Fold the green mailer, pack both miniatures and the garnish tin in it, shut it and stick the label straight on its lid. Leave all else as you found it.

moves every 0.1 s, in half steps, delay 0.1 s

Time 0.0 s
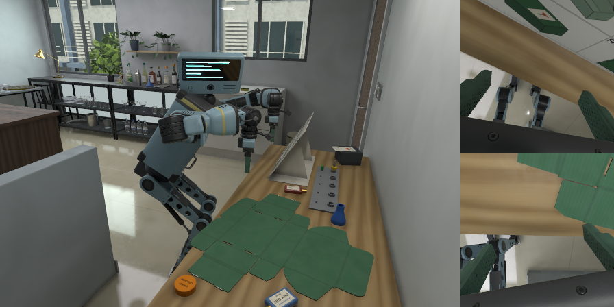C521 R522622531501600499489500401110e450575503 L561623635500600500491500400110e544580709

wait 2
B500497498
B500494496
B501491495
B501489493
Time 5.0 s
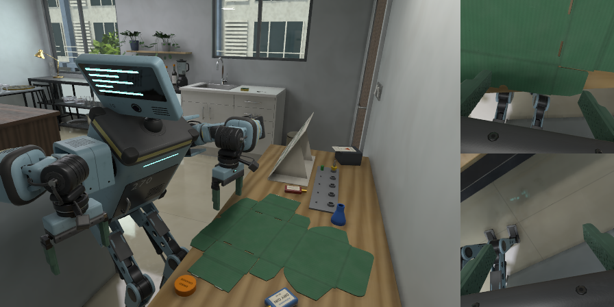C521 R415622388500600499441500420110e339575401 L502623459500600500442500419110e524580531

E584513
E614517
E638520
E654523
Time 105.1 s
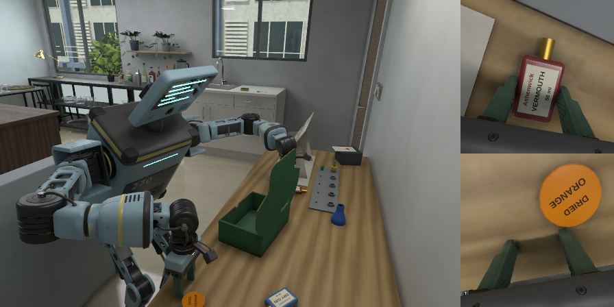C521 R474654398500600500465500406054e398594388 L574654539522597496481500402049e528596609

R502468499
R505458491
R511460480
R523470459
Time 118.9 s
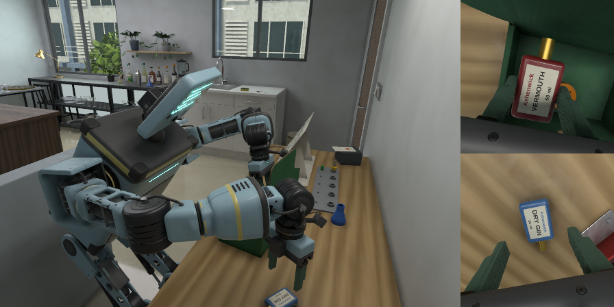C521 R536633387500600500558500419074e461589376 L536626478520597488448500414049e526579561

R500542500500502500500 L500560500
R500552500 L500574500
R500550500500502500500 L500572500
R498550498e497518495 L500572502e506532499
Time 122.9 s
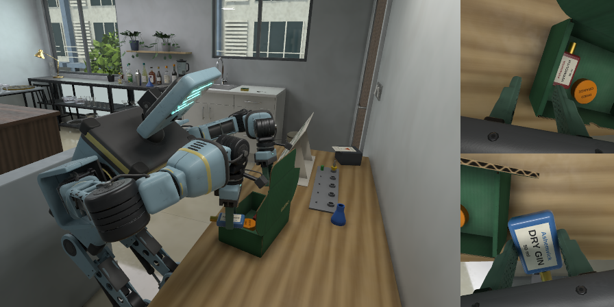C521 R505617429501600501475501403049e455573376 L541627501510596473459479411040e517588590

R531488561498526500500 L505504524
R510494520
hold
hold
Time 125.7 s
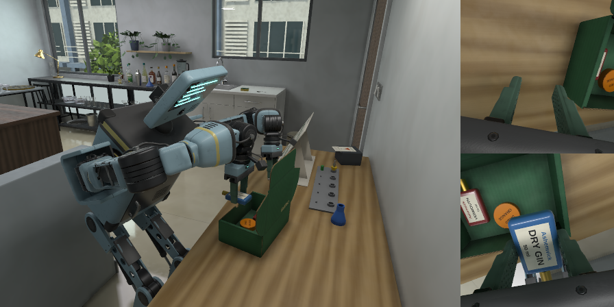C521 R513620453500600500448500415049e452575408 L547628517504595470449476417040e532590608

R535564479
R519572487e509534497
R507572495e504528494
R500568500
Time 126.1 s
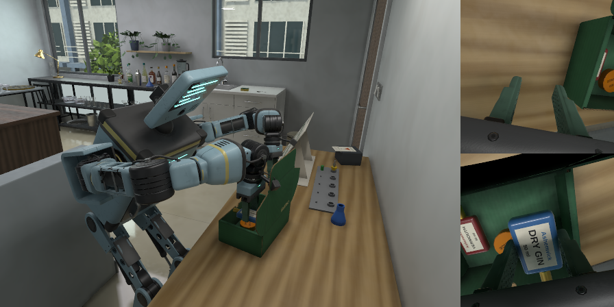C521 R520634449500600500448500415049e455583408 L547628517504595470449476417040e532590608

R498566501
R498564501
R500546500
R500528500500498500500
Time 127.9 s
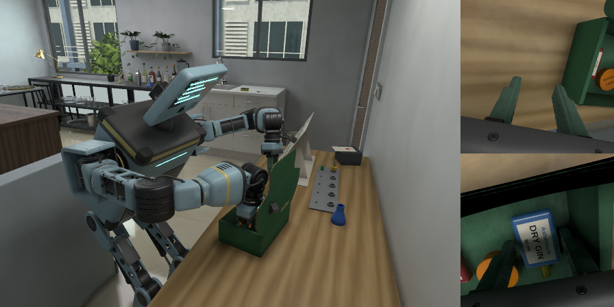C521 R520648449500600500448500414056e456592407 L547623517504595470449476417040e533590607

R500450500499500498500e498482505 L500448500499500498500e502480493
R500446500e498478505 L500444500e502474493
R500454500e498478507 L499454498e500474494
R500456500e498476507 L499456498e498472494
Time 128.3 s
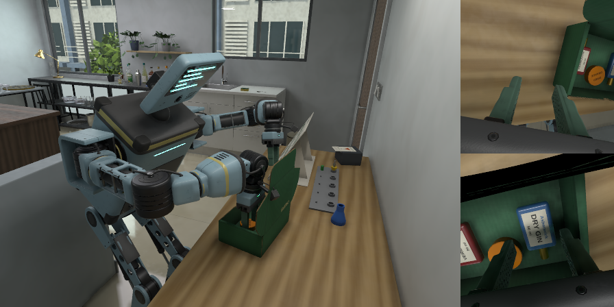C521 R520637449501600499448500414056e455588408 L547612517505595470449476417040e533585605

R501454502e499470509 L500456500e497468497
R501454502e497468510 L500454500e497466499
R501452502e497466510 L500452500e497464497
R502452499e497466510 L500454500e495464498
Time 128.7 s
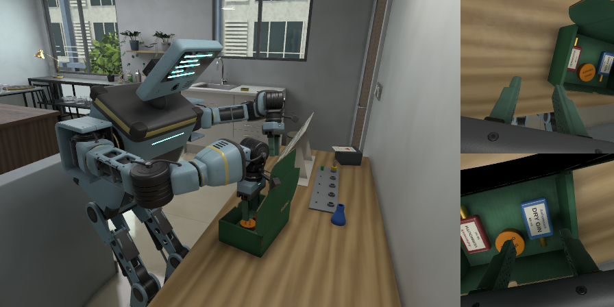C521 R520626449501600500448500414056e454581410 L547602517505595470449476417040e533577604

R500456500499500498500e495468510 L500456500497500499500e496466499
R500456500e493466511 L500456500e493464498
R500452500e494460513 L498452501e492458496
R500454500e493460515 L498454501e492458496
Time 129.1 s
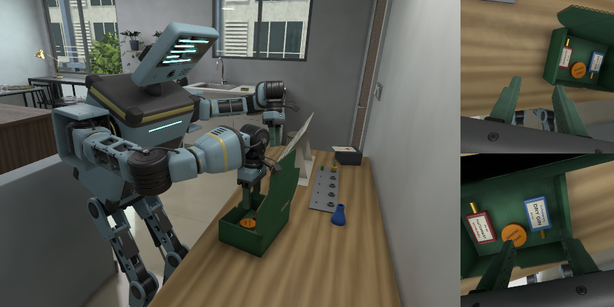C521 R520617449502600499448500414056e453575411 L547593517505595469449476418040e532571604

R500454500e493462517 L500454500e490458497
R500456500e491464518 L500456500e490460495
R501458502e490464520 L500458500e490464495
R500462500e489466523 L500462500e487466494
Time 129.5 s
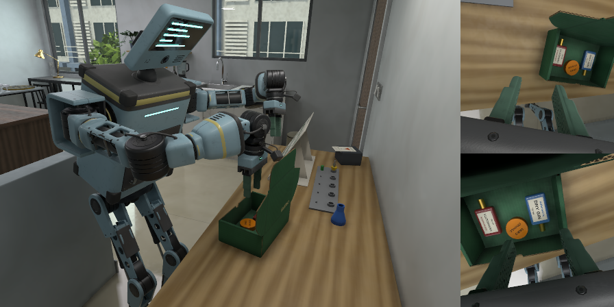C521 R520607449502600499448500414056e452567415 L547583517505595469449476418040e530562603

R500468500e488470527 L500466500e485466495
R498476501e488474532 L500476500503500501500e483470493
R498488501501500502500e488484532 L500488500e483480493
R500502500e494502525 L501500497501500502500e491500493
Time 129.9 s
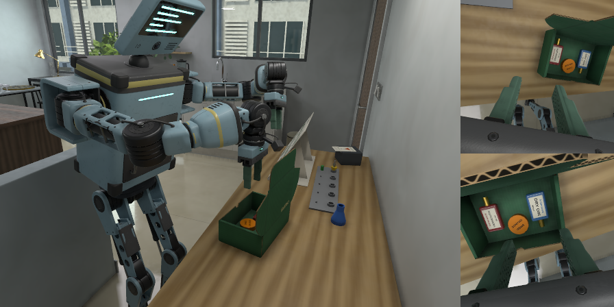C521 R520601449501600499448500414056e449560420 L547576517505595469449476417040e527555602

R500512500501500502500e501514510 L502508499e498512494
Re503510501 L502506499501500502500
hold
hold
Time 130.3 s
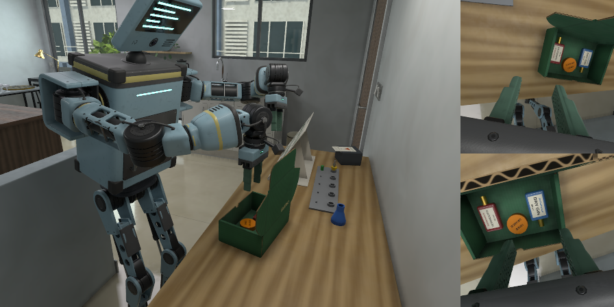C521 R520603449500600500448500414056e448562424 L547578517503595470449476417040e525556601

R496496495501496497500 L502498499499504498500
R482498468504472488500 L516514486491528493500
R469496437507448476500 L532530472483552487500
R466494415509434471500 L543540466479566484500
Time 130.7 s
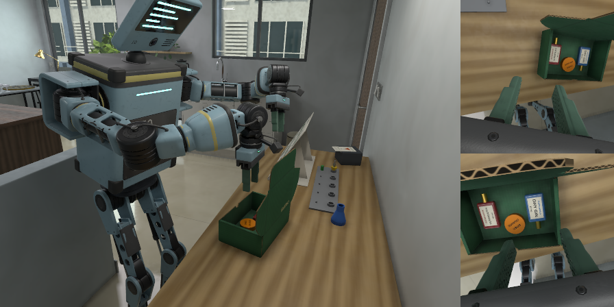C521 R517602444506600502461504408056e445562420 L549580515502594465437474427040e525557601

R473490410509432471500 L547540464477568483500
R486490412509432471500 L550542468476568481500
R495490415509432471497 L553544469478568480500
R501492419509432471500 L551544469479568482500
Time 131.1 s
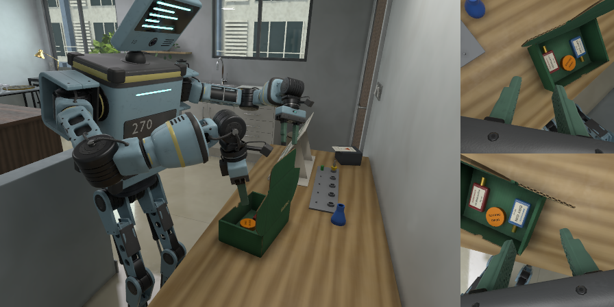C521 R512600423525595518518514403053e425566402 L561591507490586451406476477040e525565595

R508494425510432469492 L544542468479568482500
R514500442512434468500 L534540469479566482500
R518504460511434466495 L527538474481562481500
R521512482511436464500 L515534478481560481500
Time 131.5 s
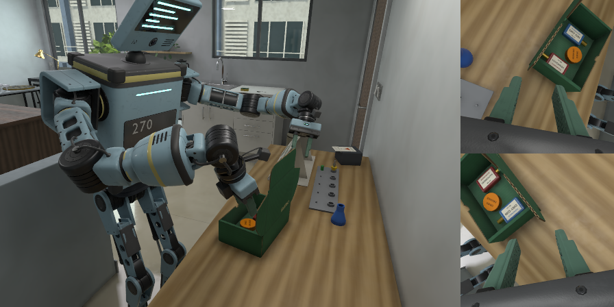C521 R515600410532586541565512425040e423568401 L569600501475581446404488527040e527569581

R522520503511440464500 L502532476482554485500
R521534522507462476500 L490538472488532491500
R522544533e516518516 L482548466
R522552539 L477554466e495524491
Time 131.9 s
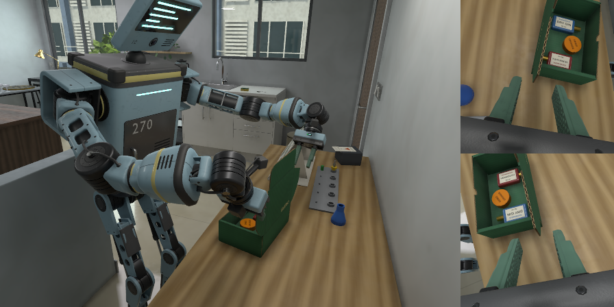C521 R519607413532577555585502447040e428572406 L567609494466578447414498551040e526571571

R522548537 L477548466499500498500
R512528521 L488528479
R505510507 L495510491
R500500500
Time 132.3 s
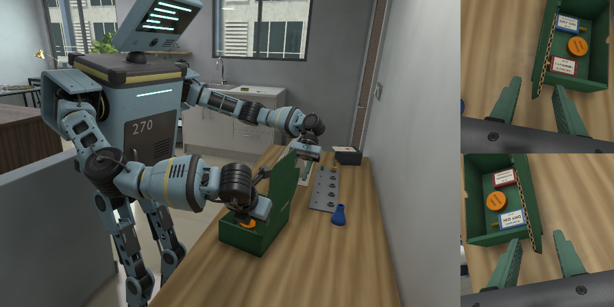C521 R522614418532578554584502446040e430575408 L565616490467578447414499551040e525574569

hold
L501500502
hold
hold
R499498498
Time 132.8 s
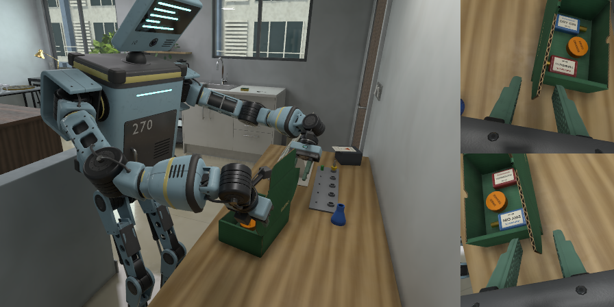C521 R522614418532578554584502446040e430575408 L564616490467578447414499551040e525574570

hold
hold
hold
R500500500500500500460 L500500500500500500460
R499500503 L502502499
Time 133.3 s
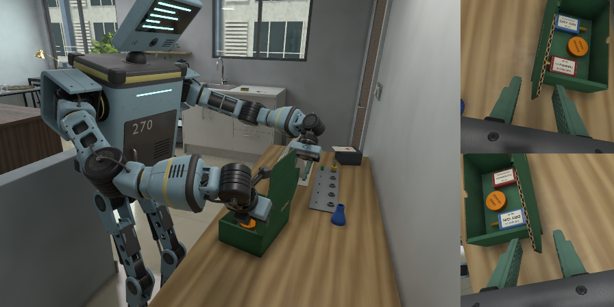C521 R522614418532578554584502446040e430575408 L564616490467578447414499551040e525574570

hold
R499500503500502500500 L500502500500498500500
R493500505500514500500 L494500502500486500500
R488500508498528501500 L487500507500470500500
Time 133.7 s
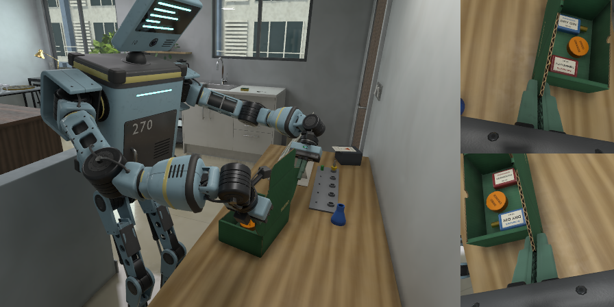C521 R522614418533578554584502446002e429576408 L565616490467578446414499551002e525575570

R484500514498542501500 L480500509500456500500
R481500519498552501500 L475500509500448500500
R481500526499558503500 L472500506500442500500
R484500527501562502500 L470500504503436501500
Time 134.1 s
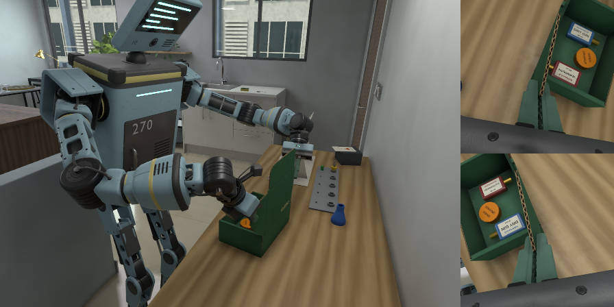C521 R518614421549578538561501421002e414582401 L560616491488578439402499518002e522580589

R487500530501562502500 L468500499501436502500
R490500531499562503500 L469500496501438502500e486518522
R494500532499562503500 L471500491503438501500e489528498
R499500532499564503500 L472500487501436502500
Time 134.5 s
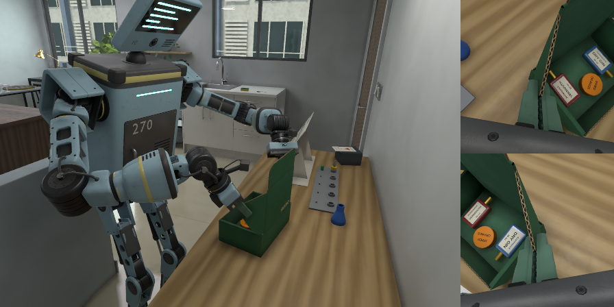C521 R516614428561578512518501402002e410584400 L554616491518578441404500471002e519584595

R502500531499564503500 L472500482501436502500
R507500532499564503500e554516540 L474500480501436502500
R510500528499558503500e560512545 L477500478501442502500
R511500524498552501500e559510547 L482500479500448500500
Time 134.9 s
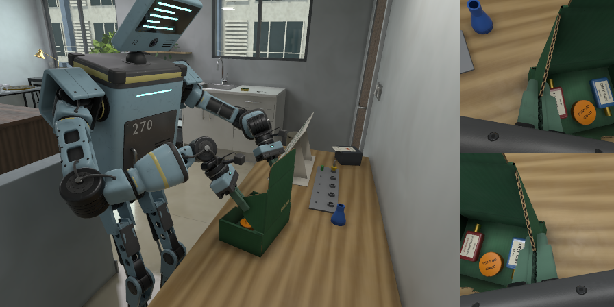C521 R516614434559579482470501405002e420588408 L548616488544579456429500429002e518590585

R511502519498542501500 L487502481500458500500
R507500514498532501500 L489502487498468501500
R496510514491518486500 L486510496489482487500
R482522515480506469500 L479522507480494469500
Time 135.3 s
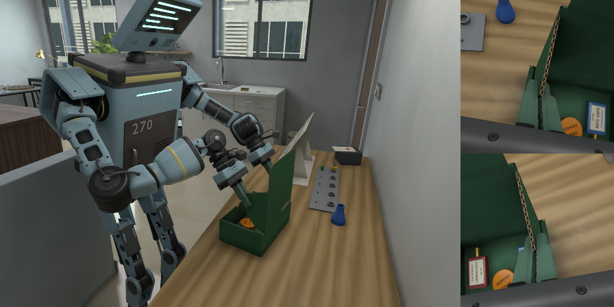C521 R518614438552577464444500417002e427591415 L546616485556577470452500412002e516594576

R474528518475500460500 L476528515475500460500
R476530517475498460500 L476530515475500460500
R481532513475498460500e459536504 L481534513475500460500
R482536510475500458500e463534509 L484536510473500459500
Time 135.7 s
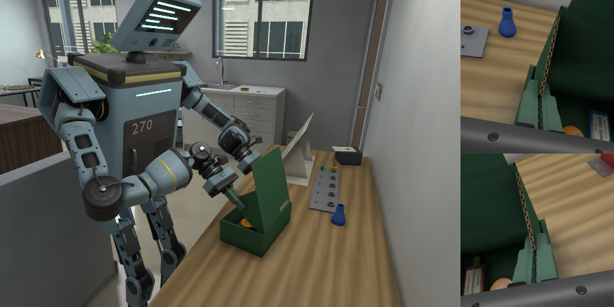C521 R513619440569555453443502418002e419599415 L541621487573555460453499412002e510601584

R486536509475500458500 L486536509473500459500
R488534508476500462500 L487536507475500460500e464532517
R494522506484500474500 L491524503484500474500e479520507
R499508503
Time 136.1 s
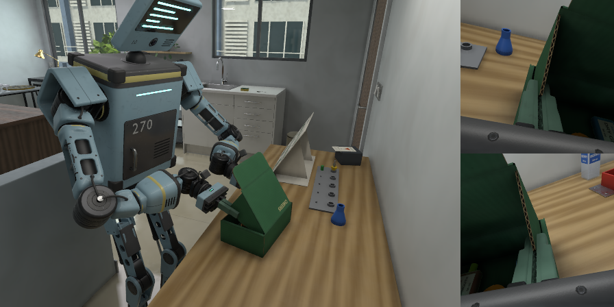C521 R510627443582520446444503417002e411607419 L538629490586519452452497412002e501610591

hold
L501500497500502500500
hold
hold
R502498499500498500500 L501500497500502500528
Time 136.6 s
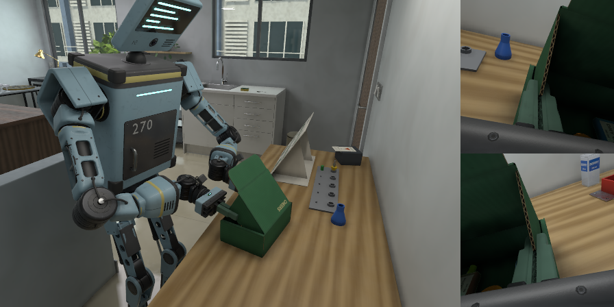C521 R510628443582518445444503417002e411608419 L537630490586517452452497412002e501610591

hold
hold
hold
hold
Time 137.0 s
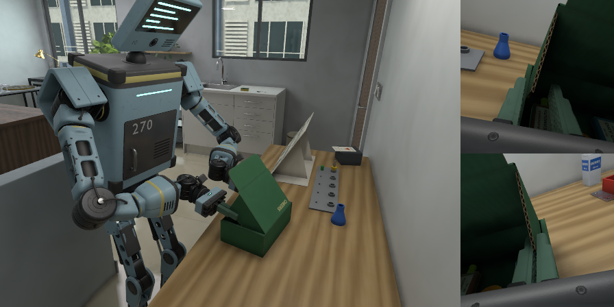C521 R510628443582518446445503417002e411607419 L537630489586517451451497413030e501610591

hold
L499498503
L481496513
L458492525
L431486539
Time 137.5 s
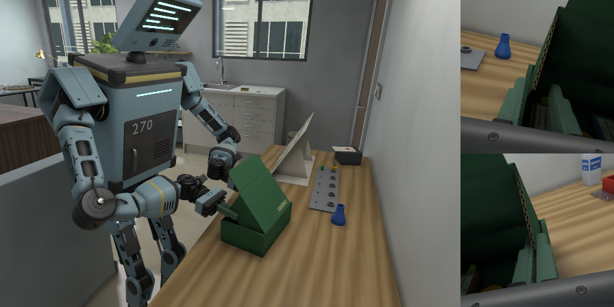C521 R510628443582518446445503417002e411607419 L535629491586517451451497413030e500610592

L417480546502500499500e478506535
L434466536519514506500e508480535
L465450516541528513500
L488442502550536516500e549446519
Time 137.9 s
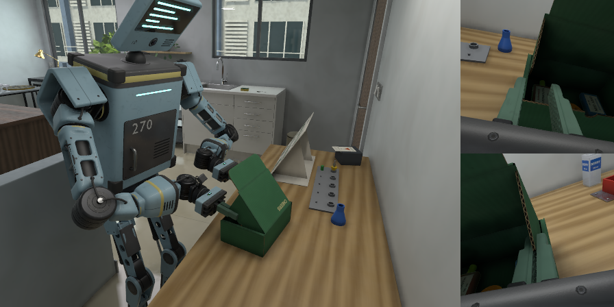C521 R510628443582518446445503417002e411607418 L520623499581525448445503416030e498610599

L495440493548538517500e551444505
L500440489544536516506
L508438487541534515500e553440477
L513438483541534515522e542454464
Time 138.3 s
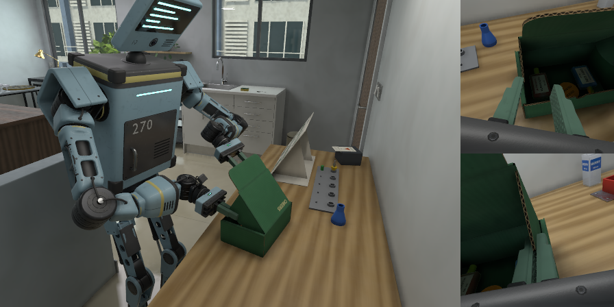C521 R510628443582518446445503417002e411607418 L520610498562553442424521438036e509598601

L517438477542536517500e541456447
L522434471545540518529e549438434
L527430463547544519500e552422420
L532428457547548519529
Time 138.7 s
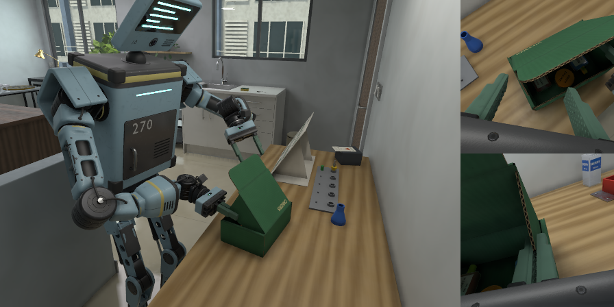C521 R510628443582518446445503417002e411607419 L524596492539577449408526469078e519586591

L535438454547548519500
L536448451546548516500
L531470449545550514500e508418397
L528494448542550511500e497418401
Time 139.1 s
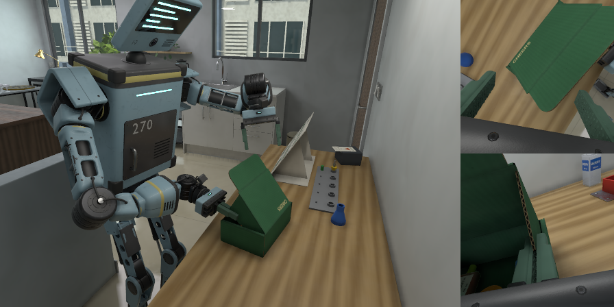C521 R510628443582518446445503417002e411607419 L533583481509596474402514517100e527564564

L523524450539548508500e486430407
L509560454537544504500e477464411
L501572466528534501500e475496430
L498544484515518499500
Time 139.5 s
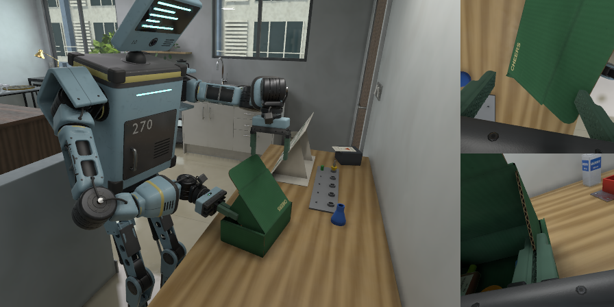C521 R510628443582518446445503417002e411607419 L535591472500600497412501547100e524554549

L501510497
L501502502499500498500
hold
L496506501
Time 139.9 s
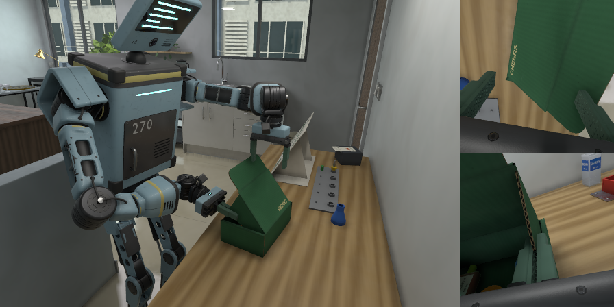C521 R510628443582518446445503417002e411607419 L535594471501600500414500551100e522555544

L490514508500502500500
L487516511
L486514509497500499500
L486512509497500497500
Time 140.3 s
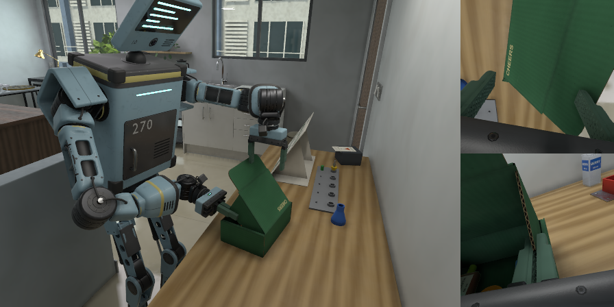C521 R510628443582518446445503417002e411607419 L533597472501600499414501552100e523557547

L484516510
L484520510499500496500
L486526509498500494500
R500498500 L488532508496500495500
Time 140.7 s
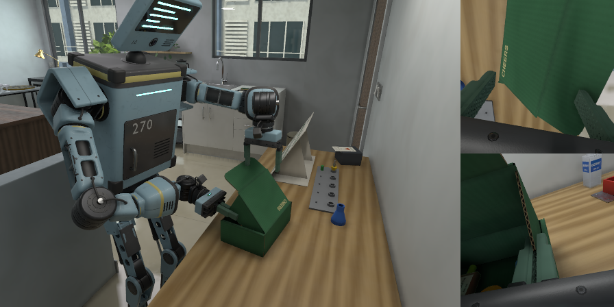C521 R510628443583517446445503417002e411607419 L530600474504600498415505552100e524560550

L491536505496500495500
L496536501495500493500
L500536500495500493500
L503534497495500493500
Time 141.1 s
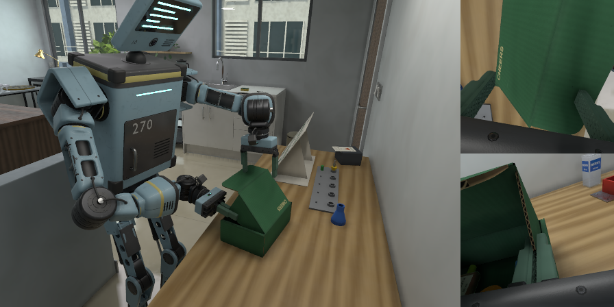C521 R510628443582517446445503417002e411607419 L529607475508600495415510552100e524564553

L509532495497500492500
L512530492497500492500
L516526490495500493500
L518522490495500493500
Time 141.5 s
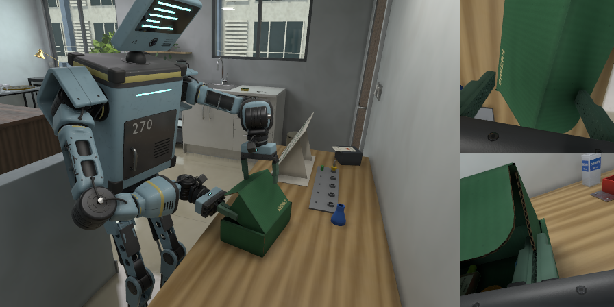C521 R510628443582518446444503417002e411607419 L530612473512599493416514552100e523567553

L519520489495500493500
L511518494496500495460
L487518507496500495460
L481516513495498491460
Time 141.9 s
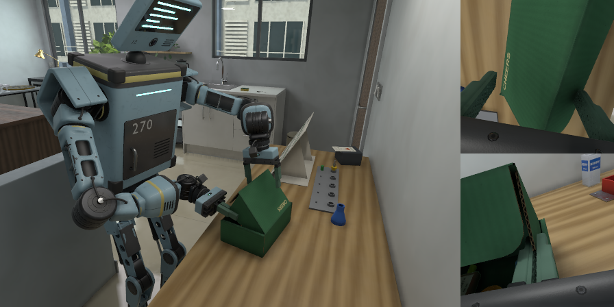C521 R510628442582518445444503417002e411607419 L531616473515598491416518552083e523569554

L494510506490498484467
L506506498487500481470
L509504495490500484500
L503504497494500489490
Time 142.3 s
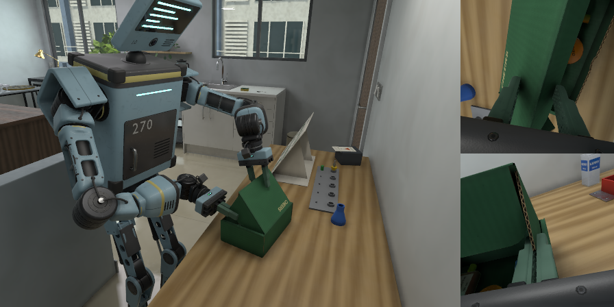C521 R510628443582518445444503417002e411607419 L531617474525596485418529550040e524570557

L503504497495500491500
R500498500499500498519 L501504497495500493500
L501504497
hold
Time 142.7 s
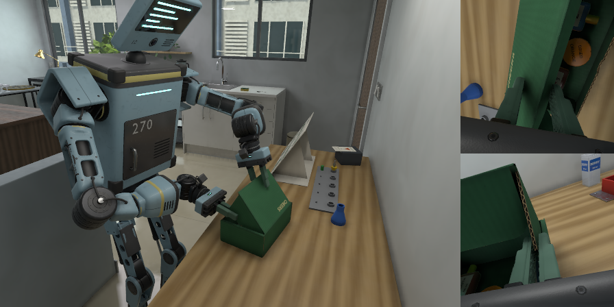C521 R510627443582518446444503417013e411607419 L531617473531593482420536548032e524571559

hold
hold
hold
R491500505
R472494518
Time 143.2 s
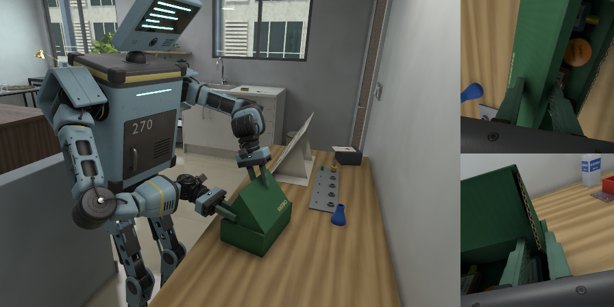C521 R509627443582517446444503417021e411607419 L531617473531593482420536548032e524571559

R448488533
R424484548e475516502
R429484546e480514503 Le503494501
R462492524
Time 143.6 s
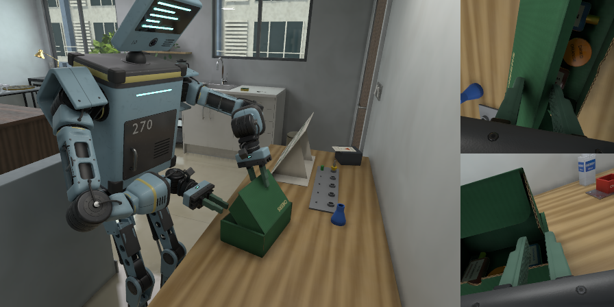C521 R495625452582518446445503417021e406610419 L531617473531593482420536548032e524571559

hold
hold
hold
hold
R484498472 L501508502495500493500
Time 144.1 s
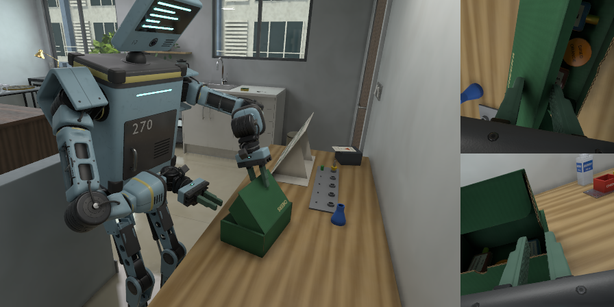C521 R494624453582517446444503417021e405611420 L531617473531593482420536548032e524570559

R465494442 L499516504491500486500
R454486425e438462439 L494524508488500479500
R456474422e439452437 L491530510484500474500
R462460433e447452445 L490532508482500472500
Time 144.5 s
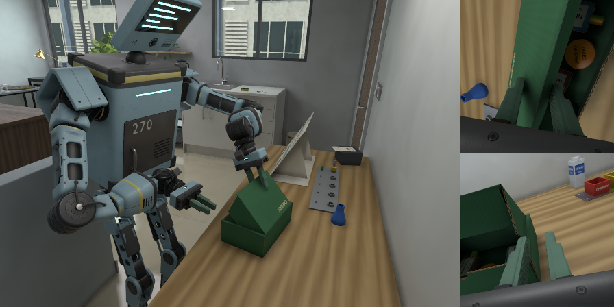C521 R487622441582517446445503417021e393604408 L530620474542587475426549545032e524573563

R469454447 L490534508484500474500
R485466469 L492534507484500474500
R496488489 L494534506484500472500
L496532506484500474500
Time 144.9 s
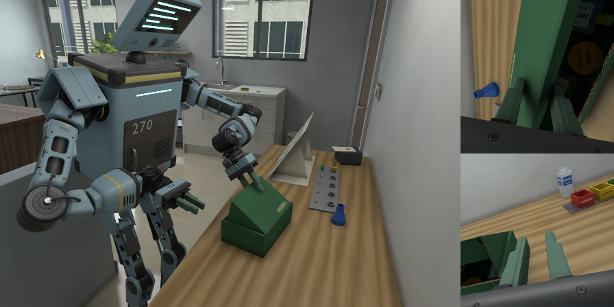C521 R481614432582517446445503417021e387598402 L528625476557575466436566539032e523579566

L497528503487500481500
L497518503501500504500
L497508503518500526504
L497500503523500536500
